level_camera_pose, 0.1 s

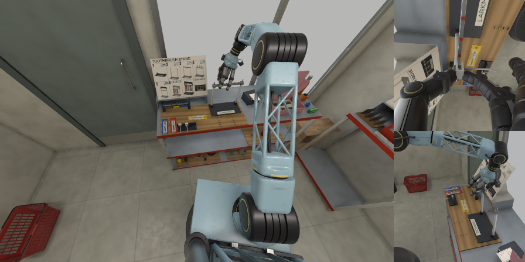R 167 554 839, -36 93 -10, 18 -3 -98, 7, tips 0 -16 175, 30 94 176, 0 14 177, -30 95 176. Base. Camera 843, 0 82 57, 100 0 0
R542638460464593490518497402007t500500500i500500500m500500500r500500500 B500500500

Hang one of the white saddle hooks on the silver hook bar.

R542641460469595490518495402000t500515493m500476489
